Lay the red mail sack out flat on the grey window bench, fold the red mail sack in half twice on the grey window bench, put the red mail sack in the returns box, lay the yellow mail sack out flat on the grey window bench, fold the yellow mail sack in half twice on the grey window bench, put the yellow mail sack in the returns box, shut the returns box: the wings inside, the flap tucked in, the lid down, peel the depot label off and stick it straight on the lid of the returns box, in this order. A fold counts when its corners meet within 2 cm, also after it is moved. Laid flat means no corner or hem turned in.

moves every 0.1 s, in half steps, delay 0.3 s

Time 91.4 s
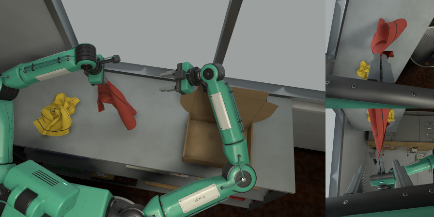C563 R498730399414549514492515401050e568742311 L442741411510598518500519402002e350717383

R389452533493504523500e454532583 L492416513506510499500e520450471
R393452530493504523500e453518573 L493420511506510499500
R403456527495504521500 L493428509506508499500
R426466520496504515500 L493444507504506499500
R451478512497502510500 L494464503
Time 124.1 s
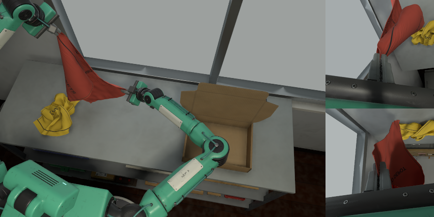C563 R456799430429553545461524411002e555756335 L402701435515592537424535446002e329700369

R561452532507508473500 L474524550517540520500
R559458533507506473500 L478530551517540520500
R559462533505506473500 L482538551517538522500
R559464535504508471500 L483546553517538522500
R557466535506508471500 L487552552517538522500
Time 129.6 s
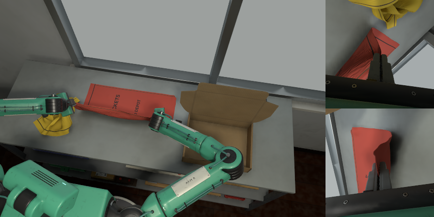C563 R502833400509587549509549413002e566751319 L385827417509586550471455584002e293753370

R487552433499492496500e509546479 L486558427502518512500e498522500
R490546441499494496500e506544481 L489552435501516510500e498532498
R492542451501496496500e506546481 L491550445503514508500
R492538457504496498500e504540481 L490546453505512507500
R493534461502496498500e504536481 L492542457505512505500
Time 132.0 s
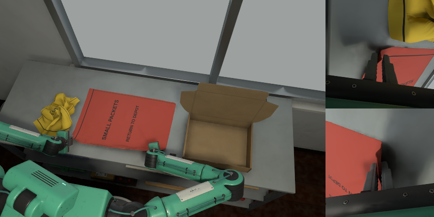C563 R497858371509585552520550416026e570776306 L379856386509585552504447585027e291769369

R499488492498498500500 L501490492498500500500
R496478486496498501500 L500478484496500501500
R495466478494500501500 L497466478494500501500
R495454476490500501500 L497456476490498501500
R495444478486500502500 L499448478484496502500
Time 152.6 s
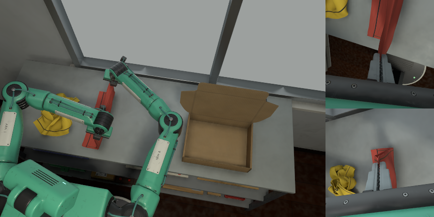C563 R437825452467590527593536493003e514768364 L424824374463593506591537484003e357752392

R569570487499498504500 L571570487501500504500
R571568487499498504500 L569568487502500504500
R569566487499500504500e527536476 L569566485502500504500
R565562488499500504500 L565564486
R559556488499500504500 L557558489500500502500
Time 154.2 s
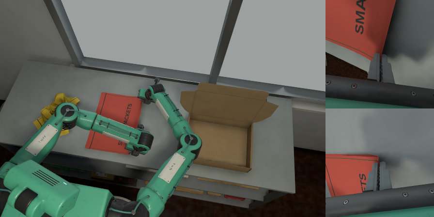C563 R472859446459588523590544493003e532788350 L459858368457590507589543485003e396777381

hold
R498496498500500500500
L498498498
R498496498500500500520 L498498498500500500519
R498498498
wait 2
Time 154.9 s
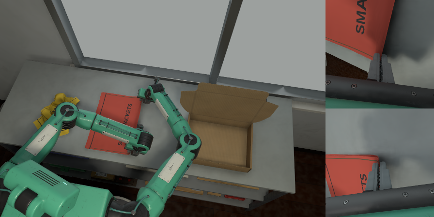C563 R471859446459588523590544493003e531788350 L458858368457590507589543485003e396777381

hold
R499490496 L500492498
R503480496500500498504 L502482498500500500504
R509464495499498494500 L506466499499502496500e501478504
R515450494497496492507 L509452505499506492508e493466509
R511444494496488486500 L499446522496514488500
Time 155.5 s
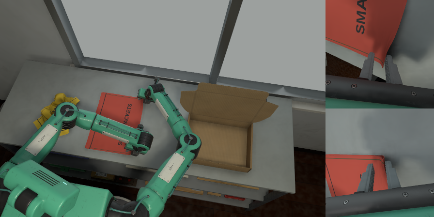C563 R471858446459588523590544493023e532787350 L459857368457590507589544485022e396776381

R505446495495476478500 L481448543492526485500
R496450499494466472500e466450533 L468450563487536479500
R492454499494460469500 L458452580487544476500
R490454499494456467500 L453454587486548474500
R492456499492454467500 L453454585484550474500
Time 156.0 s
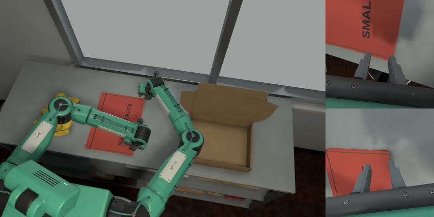C563 R475845445468594516595531504034e530776354 L458844375468594508589533470034e384767387

R494458499494454471500 L453458587487550476500e399484511
R494466499497452474500 L449466591489550479500
R494478499497452480500 L448476596492550487500
R492488501498450488500 L445488602495552493500
R492498501499448494500e475496509 L443498606498552498500
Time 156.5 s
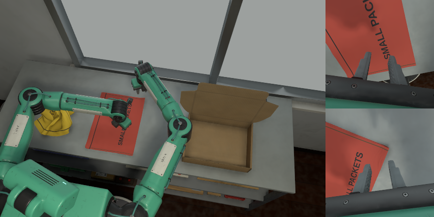C563 R473834446493600502590506544034e518766362 L446833399494600503571507429034e355761392

R494502499500450498500e483498506 L443502606500552500500e484504498
R494500499502450500500 L443502606500552500500e496502501
R492502499502448500500 L442502608502552502500e506504501
R492504499500448498500 L443504604502552502500e510510499
R492502499500452498500 L448500598502550500500e520510501
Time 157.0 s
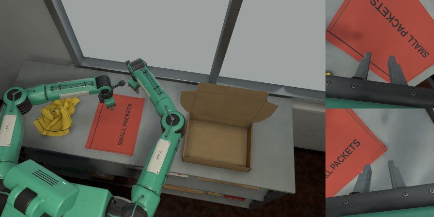C563 R471832447500600499560501580034e514764364 L431831428500600500530500404034e346762392

R496502499500462500500 L458500578502540500500e527510503
R498500498500474500500 L471500554502528502500
R500498498500486500500 L487498528502516502500
R499498496 L495498509
hold
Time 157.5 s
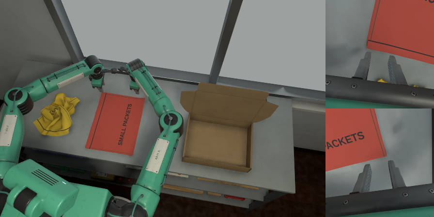C563 R469833447500600499521501598034e512765365 L417832454500600499487499401034e349764392

hold
hold
hold
L501498496
R501498496
L501498496
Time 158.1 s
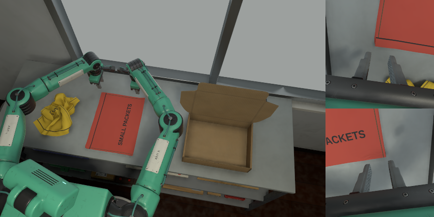C563 R469833447500600499517501599034e512765365 L416832457499600500483500401034e349764392

hold
hold
R499502496 L500500498
R500512498 L502512500
R500528500498500500500 L502528500498500500500
R500552502496500501500 L504552501494500501500
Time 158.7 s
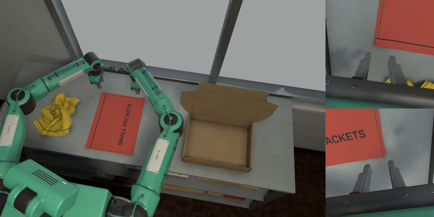C563 R469834447500600499517501599034e512765365 L416832456499600500483500401034e350764392

R499572504496500501503 L504572503492500501503
R498580502496500501500 L504580501494500501500
R498572500496500501500 L504572499e546540494
R499558496 L501560496500500500500
R499548494 L499546494
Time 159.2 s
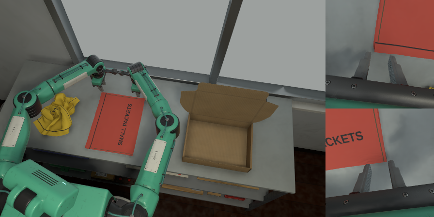C563 R469847448499600496517504598037e506775366 L417846458499600495483495402037e358774391

R501534496 L499532494
R498520496 L499520496
R499506496 L500508498
hold
hold
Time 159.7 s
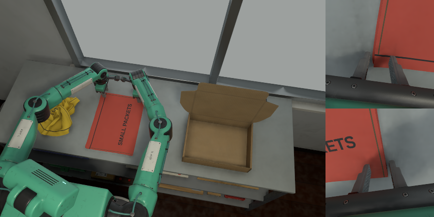C563 R469861448499600495517505598037e500782366 L418860457499600495483495402037e362780389

hold
R500498498 L498498496
hold
R499500496 L499500496
R499502494 L499504496
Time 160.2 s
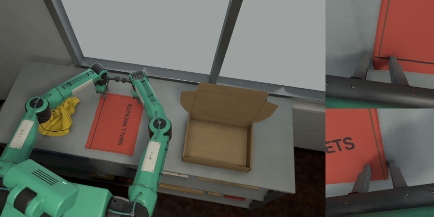C563 R469862448499600495517505598037e500782366 L418861458499600495483495402037e362780389

R501506496 L499506496
R501508496 L499506496
R499508496 L499506496
R499510496 L499506496
L499510496
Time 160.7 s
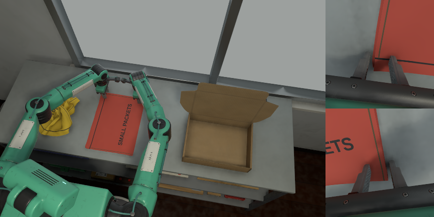C563 R469863448499600495517505598037e500783366 L418862457499600495483495402037e363781389

R499508496
hold
hold
R499508492500500500487 L499508492498500500487
R498508486498500500500 L498508488
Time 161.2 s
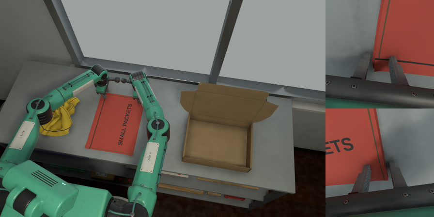C563 R469863448499600495517505598037e499783366 L418863457499600495483495402037e364782389

R498508482496500501479 L498508482496500501476
R498508482496500501500 L496508482494502501500
R500508484494500501494 L494508483494500501494
R500508482492500501494 L493506481492500501494
R500508484492500501500 L494508485492500501500
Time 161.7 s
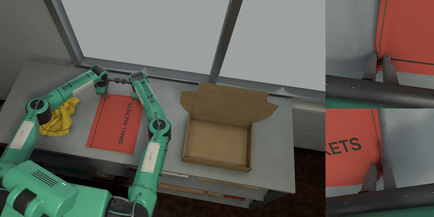C563 R468863446499600493517507598013e500783365 L417862455498600492482492402012e363782389

hold
hold
hold
L497506494
hold
R501506492500500498500 L497504494
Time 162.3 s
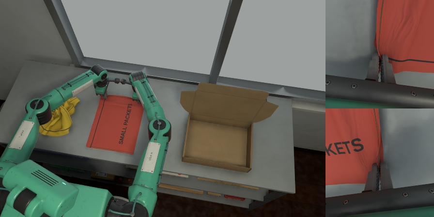C563 R468863444497599489517512598005e500783365 L417862453498599488483488402005e362782389

R500496488504500498500 L495494491504500499500
R500482484510500497500 L494480485512500498500
R499460478516502498495 L493458479518500500500
R496442468522500495500 L492442469524500497495
R492436457526500495500 L492434457526500497500
R491436443526500497500e577460472 L489434445526500497500e419454496
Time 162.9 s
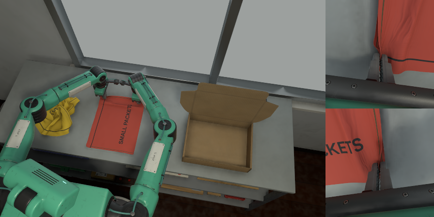C563 R468859442499600495518505598003e510781363 L416858451499600495483495402003e352779390

R489438431524500497500e573458470 L487438433526502495500e424456492
R486446421524500497500 L486446423524502495500e428464487
R483456414524500495500 L485456415522500495500
R484470407522500495500 L484468409522500495500
R484484407518500498500 L484484409520500497500
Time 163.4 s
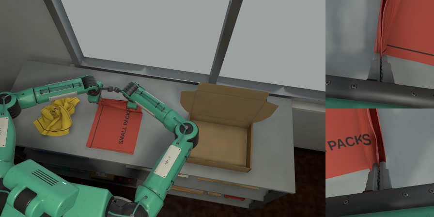C563 R465843426504598520517480596003e532770355 L413842436503598520482520404002e328767388

R482498410516500498500 L484498409518500498500
R485512415516500496500e516508486 L485512415516500498500
R488522423514500496500 L486522425514500498500
R487530429512500498500 L487528429512500498500
R487534433512500498500 L489532431512500498500e493526495
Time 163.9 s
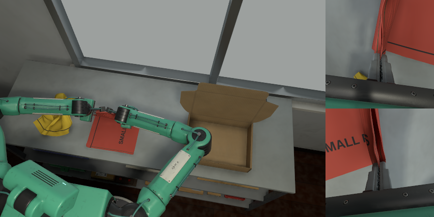C563 R461840402507592537516462591003e542769348 L409839412507592538483538409002e316766384

R490530437512500496500 L490532437510500499500
R491526445508500497500 L491526445508500499500
R493520461506500499500 L493518461506500499500
R497510476504500499500 L495510476504500499500
R498504488 L498504488
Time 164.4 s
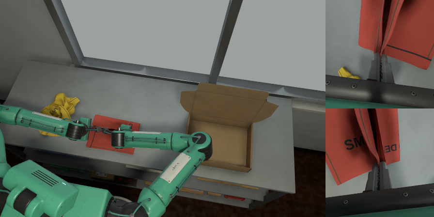C563 R458848385509588547515452586003e542777346 L406847394508588547484548414002e313773382

L499500496
hold
hold
L500498498502500500500
hold
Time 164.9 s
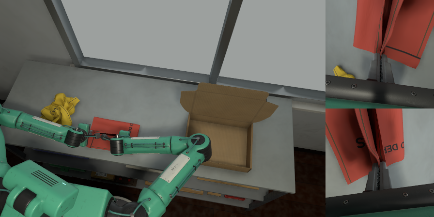C563 R457849382509587548515451586003e542779345 L406848391509587548484549414002e313775382

hold
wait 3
R501504494502500500500e498496502 L499504494
R502510488504500499500e498502500 L500512488504498499500
R502518482506500499500 L499520480506498499500
R505526475506498497500 L501526474508498499500
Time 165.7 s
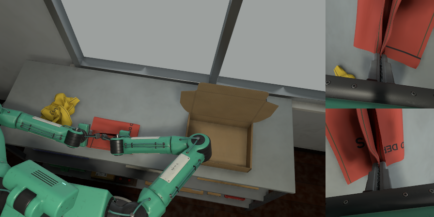C563 R457850382509587549515451586003e542778345 L406848391509587549484550415002e313775381

R504528471508498497500 L502530469508498499500
R504528471508500499500 L500530470508498499500
R503522479506500499500 L499522478
R502514486 L500514484504500499500
R501506492502500500500
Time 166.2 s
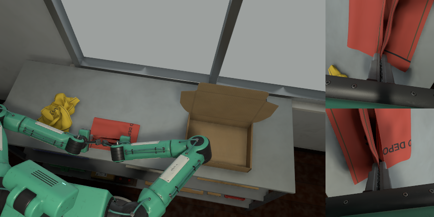C563 R458856376509584554514446583003e542784343 L406855385509584554486555417002e316784381

hold
hold
hold
R502498498500500500524 L500500498500500500524
hold
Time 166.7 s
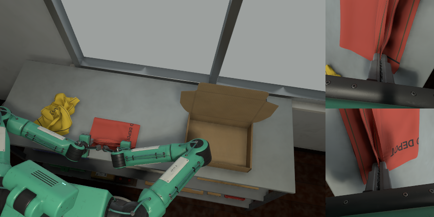C563 R458859374509583556514444581003e542786343 L406858383509583556487556419002e317786381

hold
hold
hold
L500498498
hold
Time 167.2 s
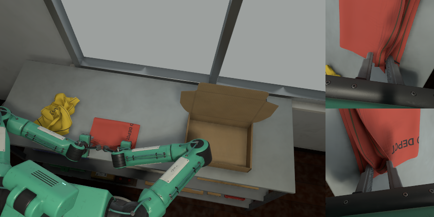C563 R459859374509583556514444582027e542786342 L406858383509583556487556419026e317786380

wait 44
R499492494498500498500 L499492494498500500500e502490504
R499484490496500499500 L496484488496500501500
R496474482492500501500 L496474482492500501500
R495464476488500504500 L495464476488500502500
R497458478480500503500 L497456478480500503500
R498456482472500504504 L498454484471498506505
R497456490463500507500e512450502 L499456490463500507500
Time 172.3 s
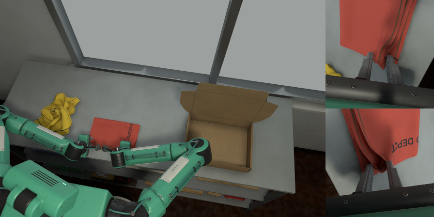C563 R458855372509585552514448584027e543783343 L405854380509585552486553416026e316782381

R499456496457500508506 L499458494457500508505
R500456498455500508500 L499458496454500506500
R499460496459500507506 L499460496458500505506
R498470496469500506500 L499470496468500504500
R498480498478500503500 L500480498478500503500
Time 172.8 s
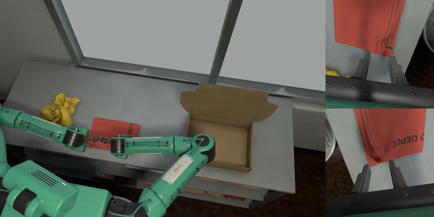C563 R458843369504597522516478596037e546771343 L405842377503598522484522404036e313771382

R499490496488500502500 L500490498488500504500
R500496498 L500496498
L499498496500500500500
hold
hold
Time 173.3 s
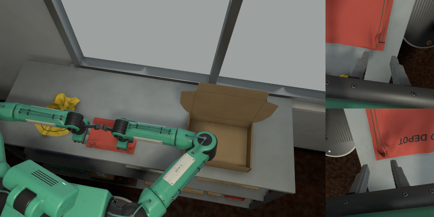C563 R457837369500600500516500599043e546769344 L405837377500600500484500401042e314768383

hold
hold
R500500498 L500500498
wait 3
R499514510 L510514503e515502506
R497532527500502500477 L525534505500500500478
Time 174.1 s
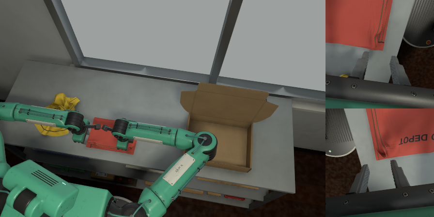C563 R458838369500600500516500599043e546769344 L405837377500600500484500401042e313769382

R496552543 L540556511
R497564553502502500466 L548570512500500500466
R497566543 L538568509
R499560524e483526508 L519560504
R502548504 L500546498502502498500
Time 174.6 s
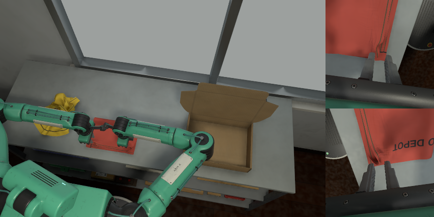C563 R457848377501600500517500599000e542775346 L412848380500600499484499401000e322775385

R505538491 L487534494
R507524477 L475520495
R510510468 L469510496
R511502464 L467502494e473492491
R513500464 L465500494
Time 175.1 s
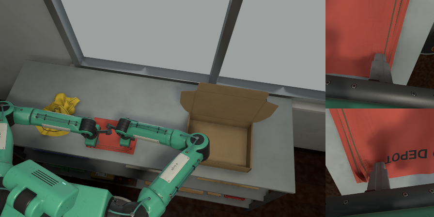C563 R458861378501600500517500599000e541780346 L412860380500600500483500401000e322781384

R511500464 L465498494
R510500466 L465500492
R507500475 L473500493
R506500481 L483500496
L492500497
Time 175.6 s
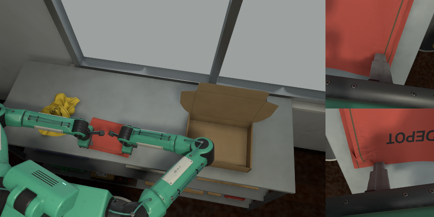C563 R461862369500600500517499598000e546781341 L403861379501600500483500401000e314780381

R501498496
L500498498
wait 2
R500500498 L500500498
R500502498
L500502498
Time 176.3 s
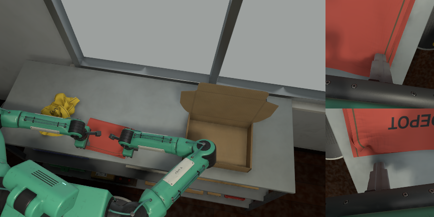C563 R462862367501600500517500599000e547781340 L401861378500600500483500401000e312779380

R500502498 L500502498
L500502498
R500502498 L500502498
hold
hold
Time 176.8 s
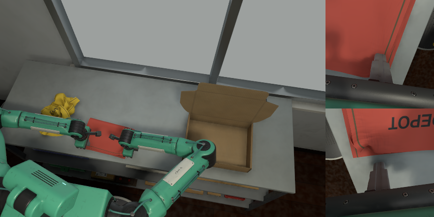C563 R462863367500600500517500599000e547782340 L401861378500600500483500401000e312780380

hold
R498492498 L500494498
R498482498 L500486498
R498468500 L500472498
R496454501 L501456496
R492440501 L505442495
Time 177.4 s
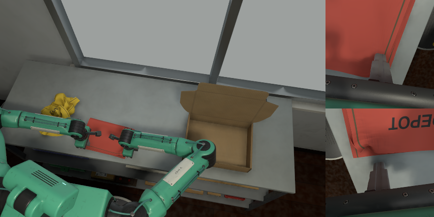C563 R461861367501600500517500599000e547781340 L401860378500600500483500401000e312779380

R490432501498500500517 L511432494500500500517
R486430504 L514430496
R484434504500500500540e494464515 L515434494500500500540e511464511
R488450502500500500527 L511450494
R492466501 L507466495
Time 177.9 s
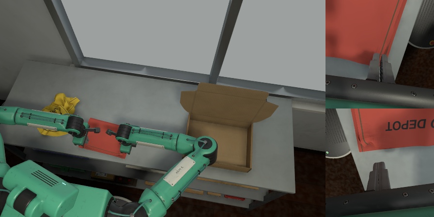C563 R459845368500600500517500598017e547774342 L403845378500600500483500401017e312772381

R496482499 L503484496
hold
hold
hold
R488514500 L488514502
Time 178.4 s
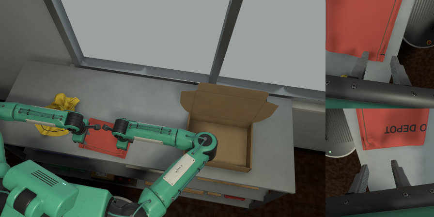C563 R458838369500600500517500598044e546769344 L405837377500600500483500401044e313768382

R474532503500500500477 L476532505500500502478
R456552506 L461554509
R448564507502498500461 L453568510500500500460
R458566501 L459568507
R475560497500500502500 L472562504
R493548493e488522502 L488550500
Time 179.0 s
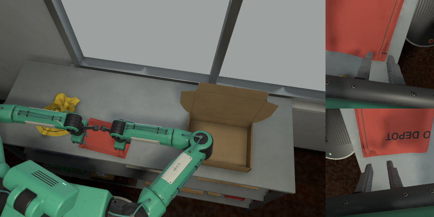C563 R451846370500600500517500599011e538776349 L399846379500600500483500401011e307773379

R504538487e498516496 L496538499
R512524482 L500522498
R515512478
R515504476 L500500498
R515502478
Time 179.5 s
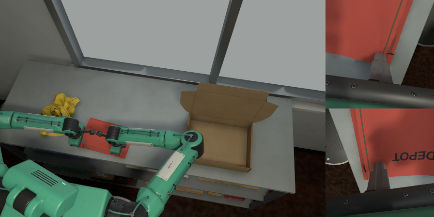C563 R447860369500600500517500599000e536783349 L393861380500600500483500401000e305779376

R514502482
R508502487
hold
R501500496
hold
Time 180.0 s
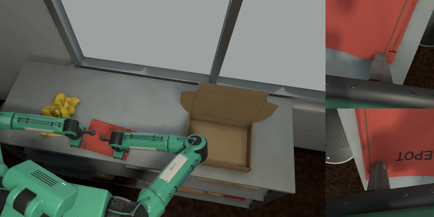C563 R450862364499600500517500599000e539784346 L393861380500600500483500401000e305779376

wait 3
R502502498 L502502498
hold
L500502498
hold
L500502498
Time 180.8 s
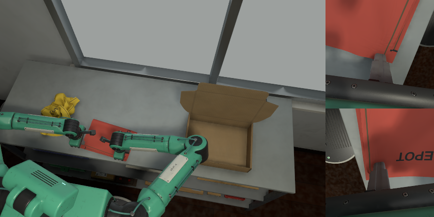C563 R451862363499600500517500599000e540784346 L393861380500600500483500401000e305779376

R502502498
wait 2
R502492498 L500492498
R502480498 L502478498
R498458498500502500500 L503456496
R494436497500504500513 L505436489500504500513
R488422498500506498500 L508420485500508500500
R483418496500508498540 L510416481500510500540
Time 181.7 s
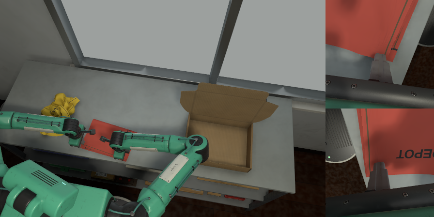C563 R451857363499600500517500598000e540782346 L394857380500600500483500401000e304777376

R486434498500508500533 L508434483500508500533e509462509
R492456497500506500500 L506456487e507472507
R496478499 L505476491500502502500e507490505
hold
R500498498
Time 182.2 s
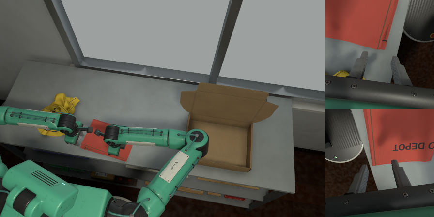C563 R447840363500600500524500597046e539774349 L396839376500600500477500403046e304768378

hold
R500500498 L500500498
R501510496502502500500 L504510498500502498500
R503524492504504499500 L508524497502502498500
R504542487504504499500e501516496 L513542494506504497500
R506556487506504499497e499524494 L515556492506506497497
